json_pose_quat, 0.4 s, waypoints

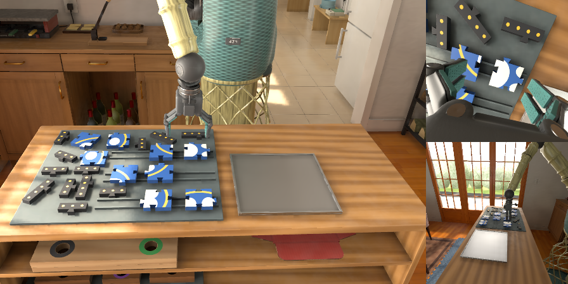R 630 -143 92, -5 -5 -100, -9 99 -4, 112. Base. Camera 1680 -42 725, -85 -2 -53, -3 100 2
{"arm": {"position": [0.630, -0.143, 0.092], "rotation": [0.026, 0.047, -0.998, 0.024], "gripper": 0.112}, "base": [0.000, 0.000, 0.000]}

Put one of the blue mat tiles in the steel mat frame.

{"arm": {"position": [0.635, -0.115, 0.093], "rotation": [0.006, 0.046, -0.999, 0.005]}}
